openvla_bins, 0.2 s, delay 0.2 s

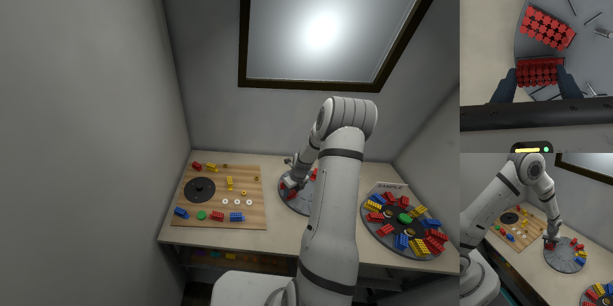R 305 200 895, 1 74 67, 91 -28 30, 54. Base. Camera 807, 0 -74 -67

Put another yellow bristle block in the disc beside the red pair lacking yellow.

128 128 128 128 128 128 151 128 128 128
